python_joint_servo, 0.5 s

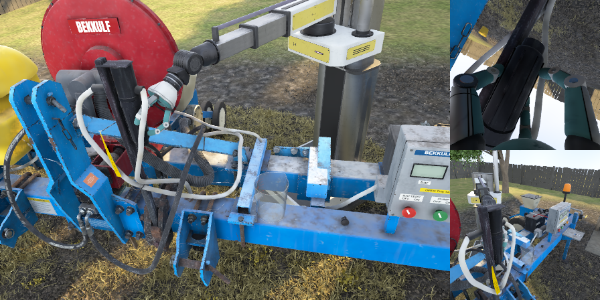R joints -14 164 164 1 -31 -91, 998 246 414, 83 22 -51, -26 97 1, 64, tips 0 -47 147, 30 18 146, -33 20 146. Torso joints 730. Camera 1194 1147 925, -38 -72 -58, -85 52 -9
arm.servo_j([-0.251, 0.164, 0.164, 0.020, -0.533, -1.586])
arm.gripper.move(0.064)
arm.move_thumb(0.000, -0.047, 0.147)
arm.move_index(0.030, 0.018, 0.146)
arm.move_middle(-0.033, 0.020, 0.146)
torso.move(0.730)

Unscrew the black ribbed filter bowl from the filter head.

arm.servo_j([-0.366, 0.178, 0.178, -0.703, -0.731, -0.717])
arm.gripper.move(0.033)
arm.move_thumb(0.000, 0.001, 0.125)
arm.move_index(-0.007, -0.012, 0.121)
arm.move_middle(0.005, -0.009, 0.123)
